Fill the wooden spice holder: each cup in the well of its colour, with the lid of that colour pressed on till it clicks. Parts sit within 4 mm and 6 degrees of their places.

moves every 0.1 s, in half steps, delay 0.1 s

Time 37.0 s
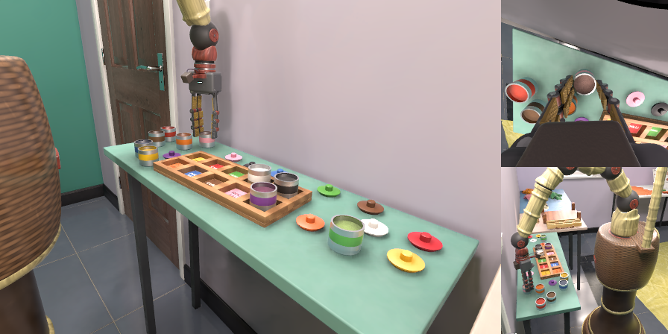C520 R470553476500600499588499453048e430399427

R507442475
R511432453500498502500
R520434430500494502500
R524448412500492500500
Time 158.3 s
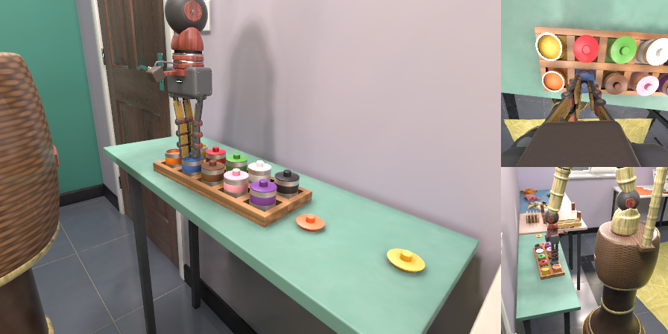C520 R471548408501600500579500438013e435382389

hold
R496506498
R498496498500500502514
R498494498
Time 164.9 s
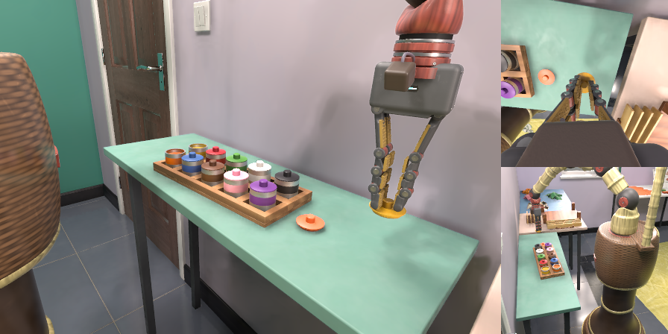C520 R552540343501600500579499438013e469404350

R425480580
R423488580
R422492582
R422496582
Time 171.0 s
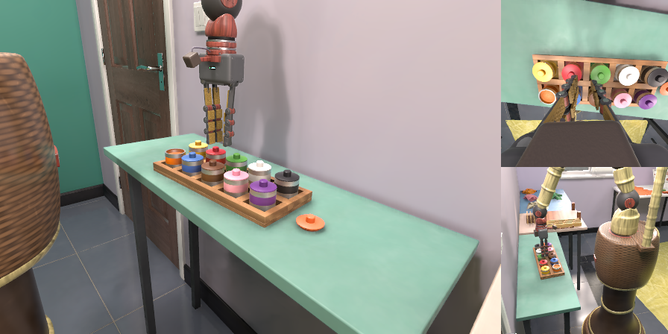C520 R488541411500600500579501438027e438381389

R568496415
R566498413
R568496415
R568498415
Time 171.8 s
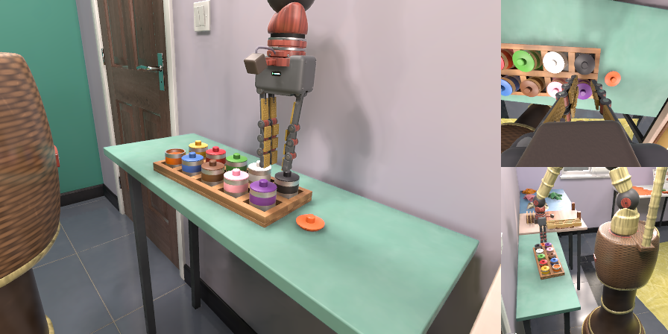C520 R518541374499600501579501438027e453387367

R556530428
R545546443
R526548467
R510536487
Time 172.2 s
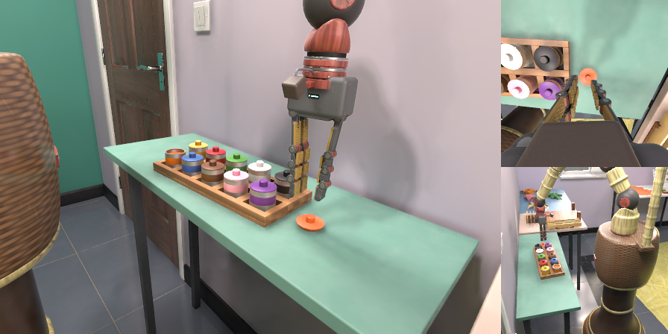C520 R529549359499600500579501438027e462397359

R500516500
hold
hold
hold
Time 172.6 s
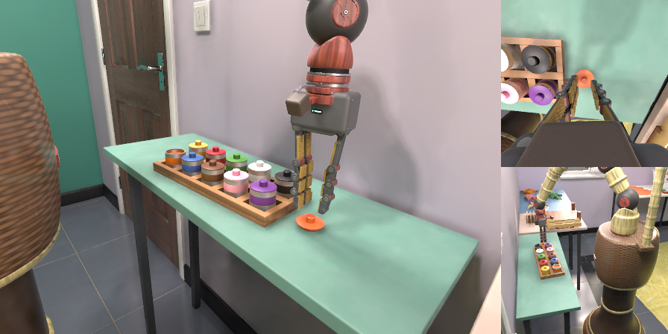C520 R530552359500600500579500438027e464401358

R498498500
hold
R496496502
hold
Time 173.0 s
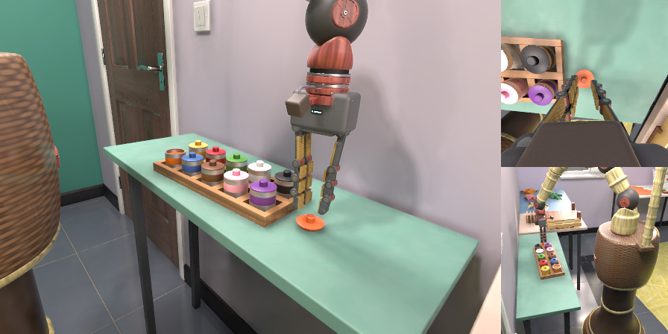C520 R530553359500600500579500438027e464401358

R496496502
hold
hold
R498512502
R500526502500500500482
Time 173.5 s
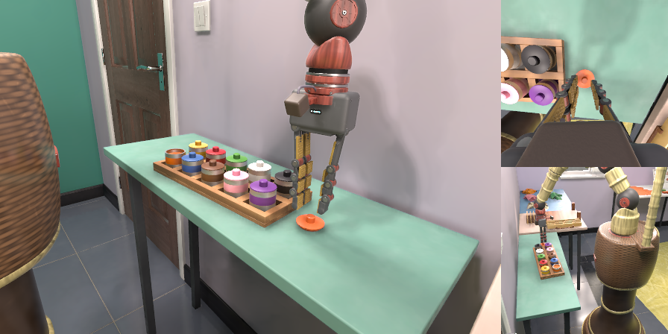C520 R530553359500600500579500438027e464401358

R498530502
R500520500
R496510500
hold
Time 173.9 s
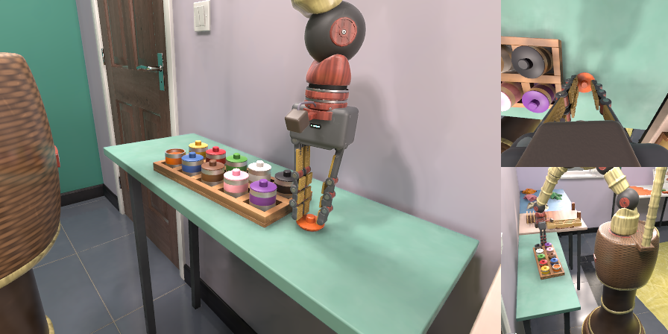C520 R530559359500600500579500438027e467405358

hold
hold
hold
hold
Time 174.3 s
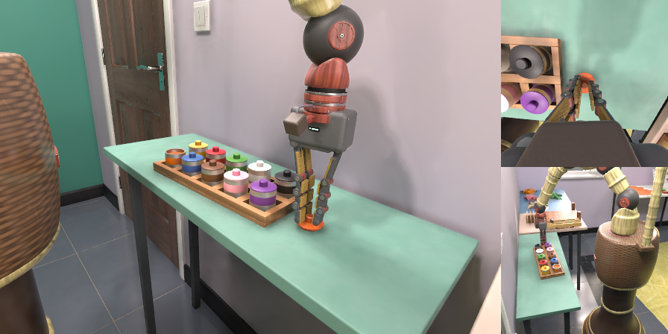C520 R530559359500600500579500438014e467406358

R498480502500500500496
R494462503500500500505
R485436510
R471422521
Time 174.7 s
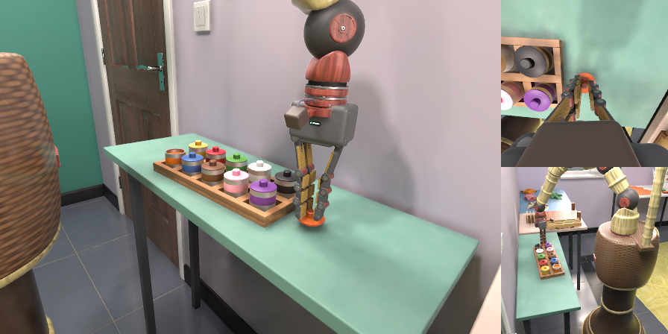C520 R530556359500600500579500438013e465403359

R454420537
R436432549
R425450560
R422464564
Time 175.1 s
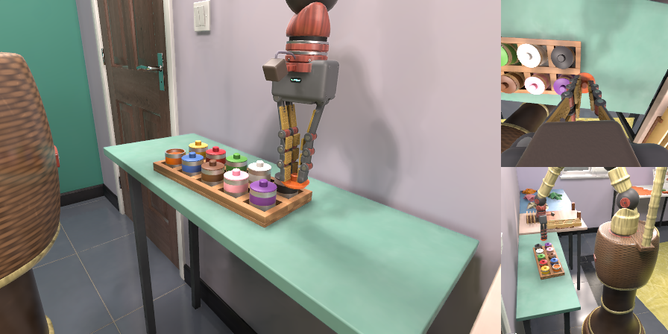C520 R521541366501600500579499438013e455389363

R418478567
R416488567
R416494569
R414496569
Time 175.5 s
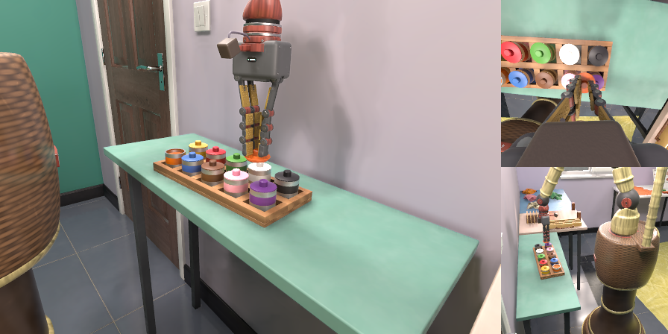C520 R504536381501600499579499438013e445380370

R414496569
R416496567
R416498567
R416498569
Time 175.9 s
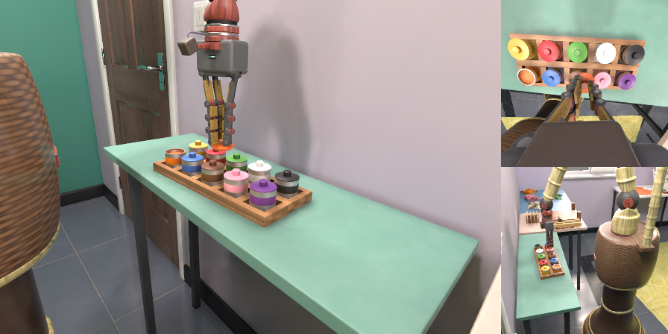C520 R487535395501600499579499438013e436375378

R416500569
R416500567
R420504564
R429508558
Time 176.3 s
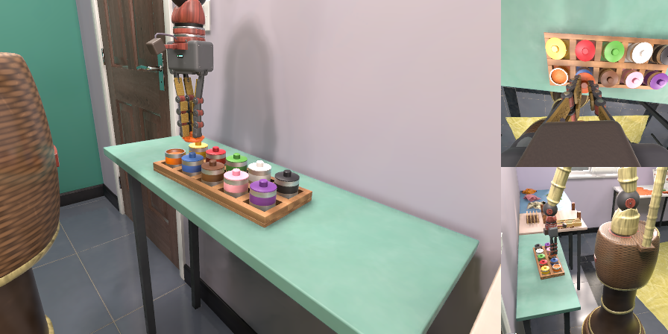C520 R469536410501600499579499438013e427373387

R449512541
R467514523
R487510509
hold
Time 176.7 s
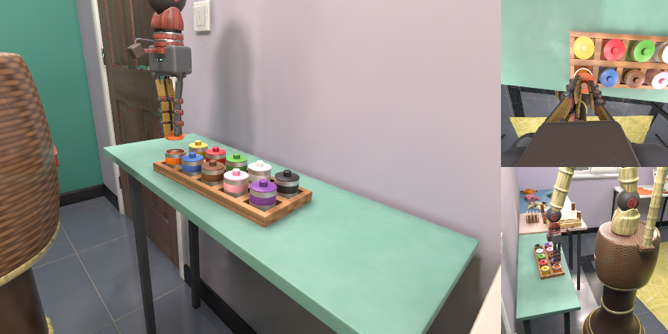C520 R457538420500600499579499438013e423374394

hold
hold
hold
hold
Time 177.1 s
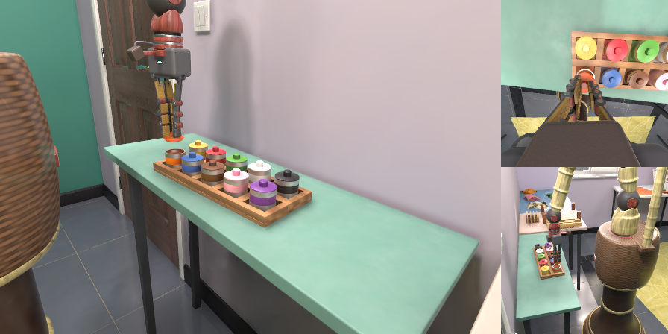C520 R457539420500600500579500438013e423374394

hold
R500496496
hold
hold
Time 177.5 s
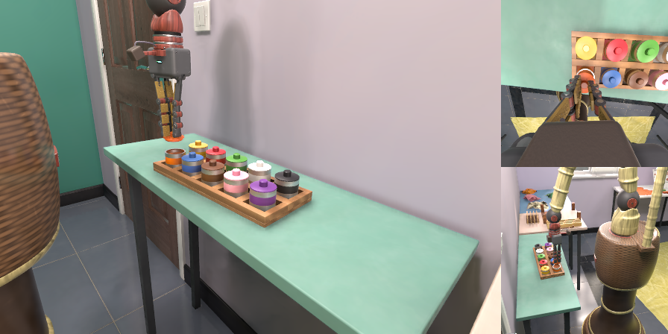C520 R457539420500600500579500438013e423374394

hold
R502512498
R502526496
R502534496
R500530498
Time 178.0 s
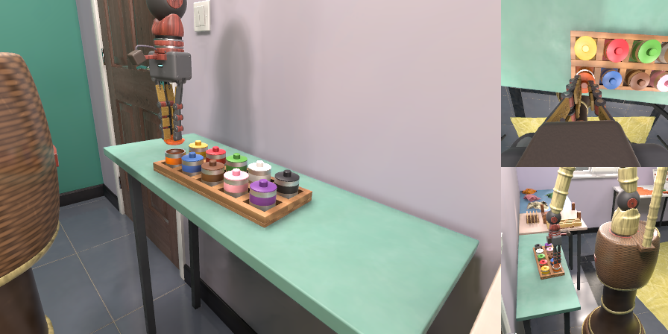C520 R458542420500600499579500438013e425376395

R498524498
R496518496
R496514496
R497516494
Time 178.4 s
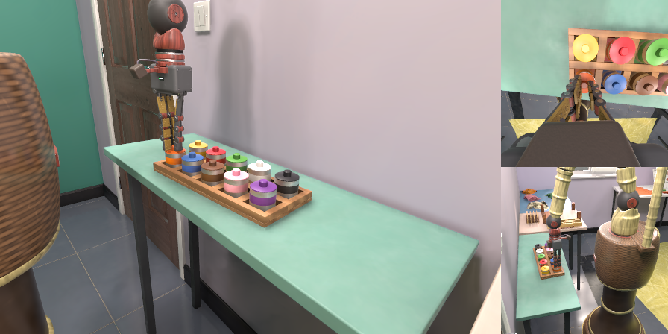C520 R458548420500600500579500438013e428380397

R495516493
hold
hold
R498506496
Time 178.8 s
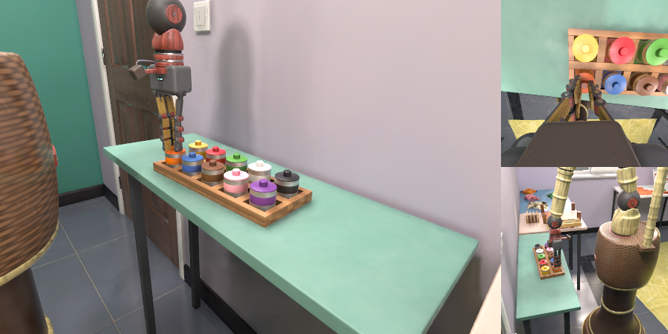C520 R458548420501600500579500438013e428381398

R500496498500500502514
R500494498
hold
R498494496
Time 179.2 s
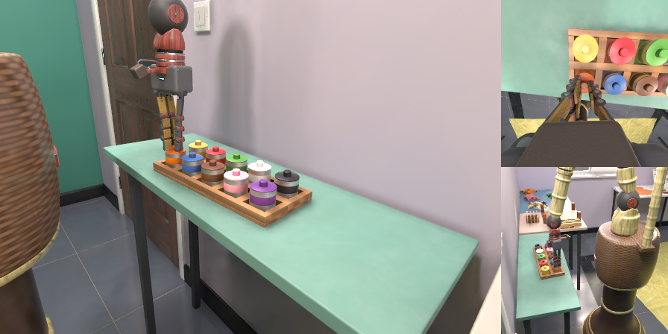C520 R458548420500600500579500438014e428381397

hold
hold
R500494498
R500484498
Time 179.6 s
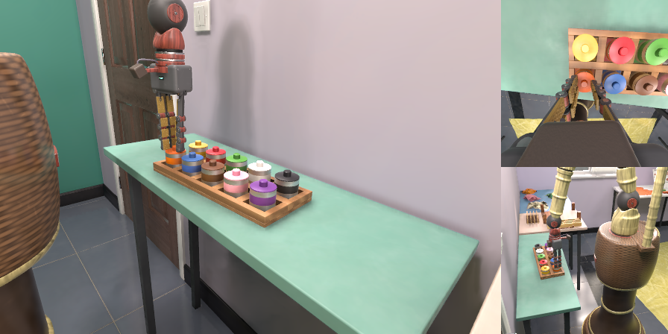C520 R458547420500600500579500438027e428380397

R498468498500500498532
R495444493
R487426487
R476422477
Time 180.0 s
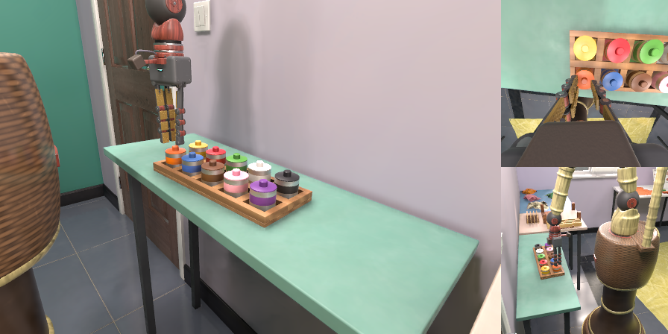C520 R458541420501600500579499438028e424375394

R466432466500500502500
R453458454
R447484452
R458502461
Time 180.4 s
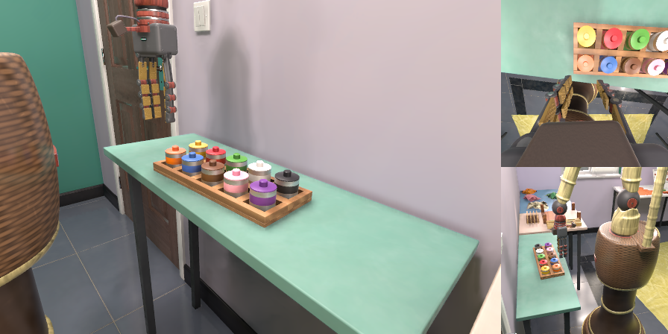C520 R451527414501600500579500438058e413364385

R475508475
R489506487
hold
hold
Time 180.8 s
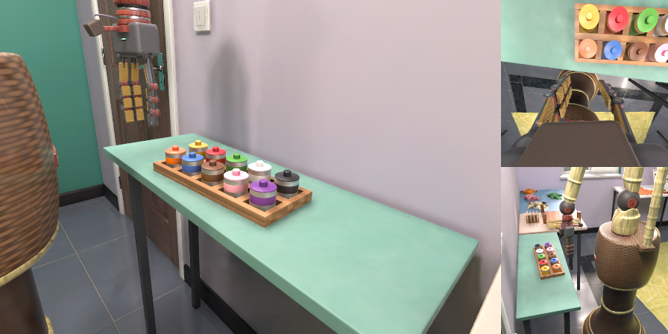C520 R444529408500600500579500438059e411364383

hold
hold
hold
hold
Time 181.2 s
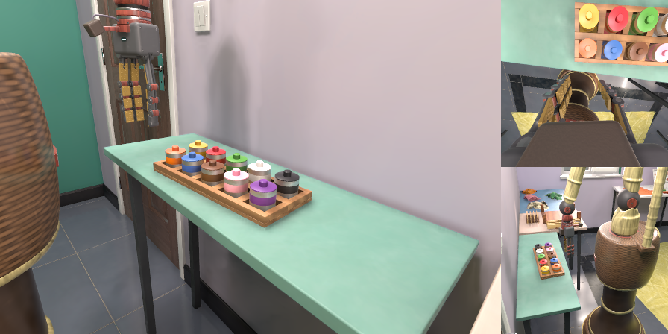C520 R444529408500600500579500438059e411364383

hold
hold
hold
hold
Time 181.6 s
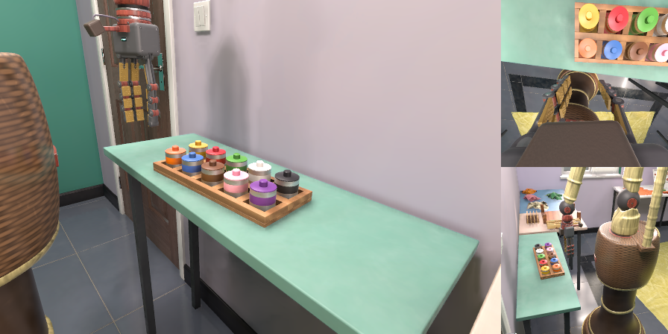C520 R444529408500600500579500438059e411364383

done
